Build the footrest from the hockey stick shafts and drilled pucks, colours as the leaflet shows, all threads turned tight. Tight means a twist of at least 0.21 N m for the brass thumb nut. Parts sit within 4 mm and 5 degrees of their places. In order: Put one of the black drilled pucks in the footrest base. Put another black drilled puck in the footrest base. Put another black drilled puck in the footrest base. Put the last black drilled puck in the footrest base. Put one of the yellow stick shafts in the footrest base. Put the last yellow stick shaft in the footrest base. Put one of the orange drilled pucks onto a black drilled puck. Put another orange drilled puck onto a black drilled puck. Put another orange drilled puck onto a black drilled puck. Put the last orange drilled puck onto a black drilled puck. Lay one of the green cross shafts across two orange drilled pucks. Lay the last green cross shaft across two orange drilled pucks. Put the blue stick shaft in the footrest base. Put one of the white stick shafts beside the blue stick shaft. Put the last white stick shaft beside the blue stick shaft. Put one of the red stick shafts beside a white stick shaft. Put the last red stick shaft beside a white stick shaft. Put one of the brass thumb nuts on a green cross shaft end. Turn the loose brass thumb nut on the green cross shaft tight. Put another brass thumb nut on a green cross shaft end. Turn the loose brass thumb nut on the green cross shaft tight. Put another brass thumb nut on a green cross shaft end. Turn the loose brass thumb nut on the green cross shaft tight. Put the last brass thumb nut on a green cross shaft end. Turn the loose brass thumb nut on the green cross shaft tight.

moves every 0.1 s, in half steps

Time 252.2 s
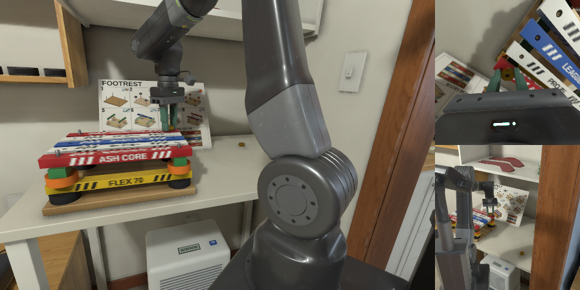C517 R463535417500600500453500412029e509431350

hold
R501498498500500500510
R501498498500500500509
hold
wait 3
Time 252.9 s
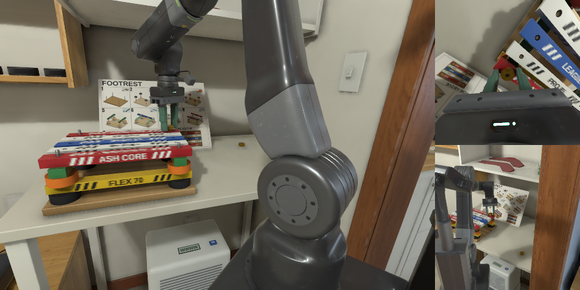C517 R463535417500600500453500412038e509431350

R501500498502474501500
R501500498500430500500
R501498498500400500500
R501498498500392500500
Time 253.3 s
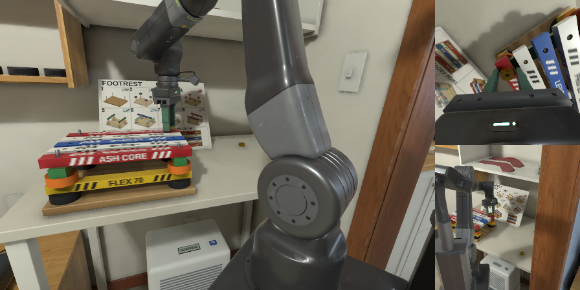C517 R463535417500600500497500400038e509431350

R501498498500390500500
R501500498500388500500
R503500499500388500500
R503498499500390500500
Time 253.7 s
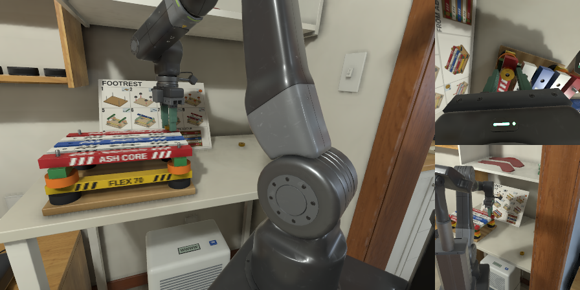C517 R463535417500600500573500432038e509431350

R501498498500390500500
R501498498500390500500
R501498498500390500500
R501498498500390500500
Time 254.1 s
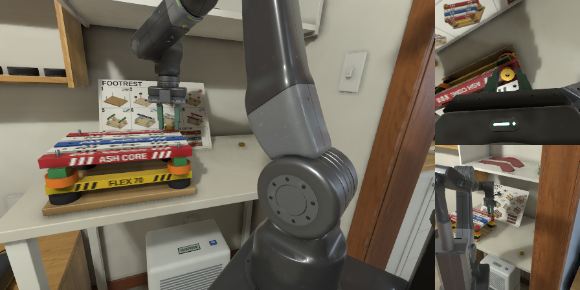C517 R463535417500600500600500509038e509431350

R501500498500388500500
R503500499500388500500
R503498499500390500500
R501498498501390498500
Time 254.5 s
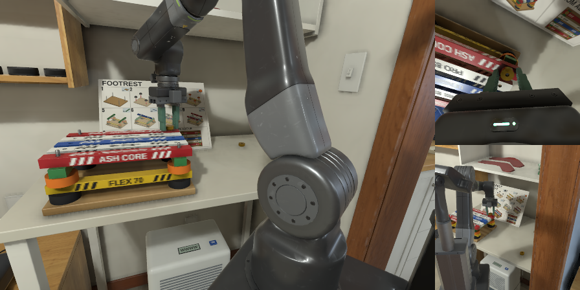C517 R463535417500600500559500581038e509431350

R501498498501390498500
R501500498500390500500
R501500498500390500500
R501498498500388500500
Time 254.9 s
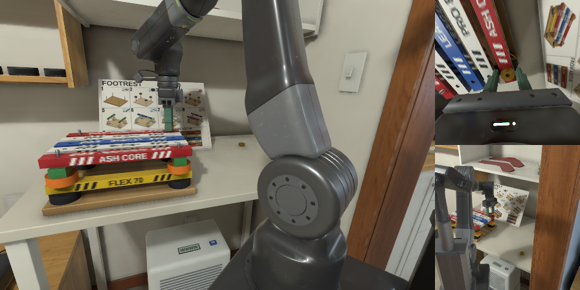C517 R463535417500600500479500598038e509431350

R501498498500388500500
R503498499500390500500
R501498498500390500500
R501498498500390500500
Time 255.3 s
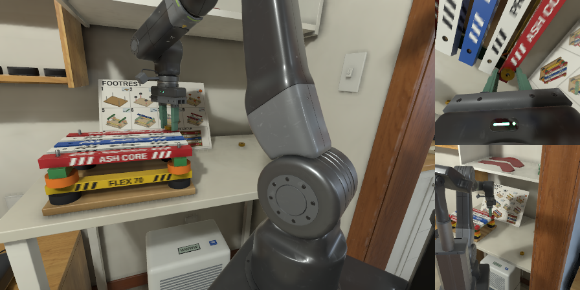C517 R463535417500600500413500549038e509431350

R501500498500390500500
R501500498500390500500
R501498498500414500500
R501498498500458500500
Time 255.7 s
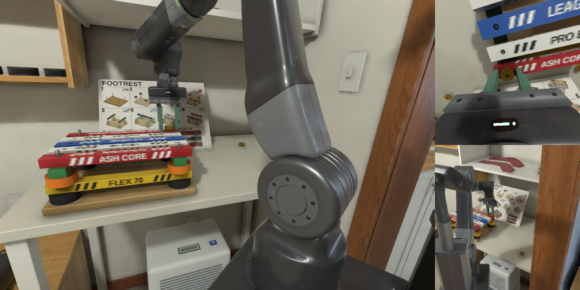C517 R463535417501600500403501475038e509431350

hold
hold
R503498499499502502462
hold
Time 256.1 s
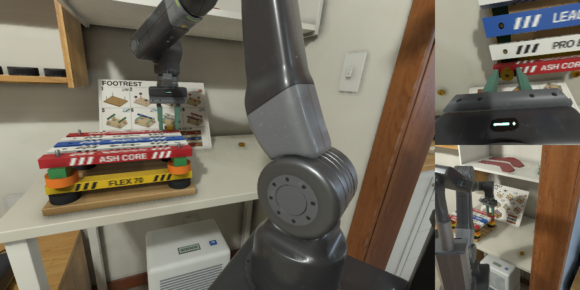C517 R463535417500600500404500470038e509431350

hold
R501500498
hold
hold
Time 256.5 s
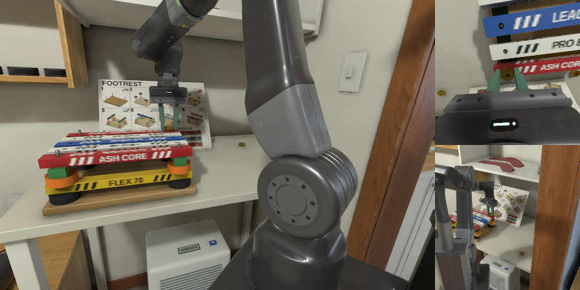C517 R463535417500600500404500471029e509431350

R501500498501508498500
R501500498501546498500
R501500498500588500500
R501500498502608501500
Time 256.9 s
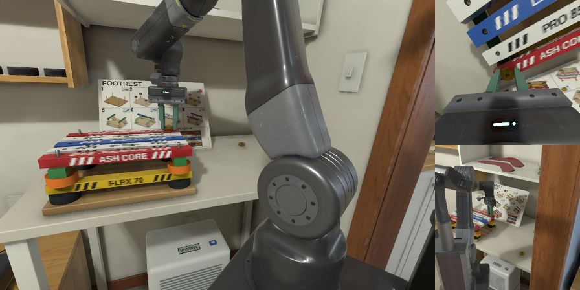C517 R463535417500600500401500516029e509431350

R501500498500610500500
R503500499500610500500
R503500499500610500500
R503500499500612500500
